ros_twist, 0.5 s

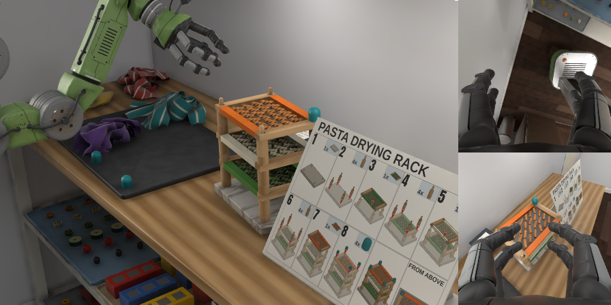R 456 -507 348, 20 -80 -56, -97 -24 0, 45, tips 18 -30 147, 18 30 147, -18 30 147, -18 -30 146. L 246 437 68, 0 0 -100, 0 -100 0, 126, tips 18 74 147, 18 -74 147, -18 -74 147, -18 74 147. Base. Camera -744 -1438 803, 73 55 -41, 58 -81 -5

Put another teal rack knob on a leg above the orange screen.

right_twist: {linear: {x: -0.053, y: 0.222, z: -0.079}, angular: {x: 0.01, y: 0.00, z: 0.32}}
right_gripper: {position: 0.045}
right_thumb: {thumb_x: 0.000, thumb_y: 0.000, thumb_z: 0.000}
right_index: {index_x: 0.000, index_y: 0.000, index_z: 0.000}
right_middle: {middle_x: 0.000, middle_y: 0.000, middle_z: 0.000}
right_ring: {ring_x: 0.000, ring_y: 0.000, ring_z: 0.000}
left_twist: {linear: {x: 0.000, y: 0.001, z: 0.000}, angular: {x: 0.00, y: 0.00, z: 0.00}}
left_gripper: {position: 0.126}
left_thumb: {thumb_x: 0.000, thumb_y: 0.000, thumb_z: 0.000}
left_index: {index_x: 0.000, index_y: 0.000, index_z: 0.000}
left_middle: {middle_x: 0.000, middle_y: 0.000, middle_z: 0.000}
left_ring: {ring_x: 0.000, ring_y: 0.000, ring_z: 0.000}
cmd_vel: {linear: {x: 0.000, y: 0.000}, angular: {z: 0.000}}
